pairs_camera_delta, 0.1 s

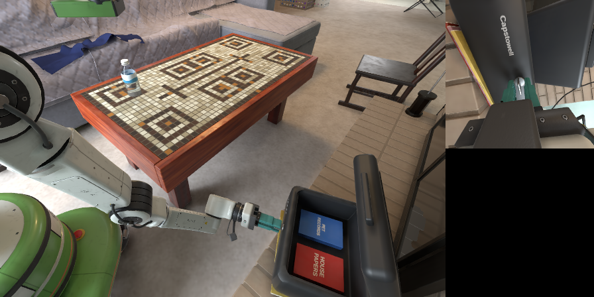R 188 267 738, 94 25 -24, 1 -70 -71, 21. Camera 1080, 1 -71 -71

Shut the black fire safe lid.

position x=+0 y=+1 z=+0 rotation rx=+0.0 ry=-0.1 rz=+0.1 grip=+2
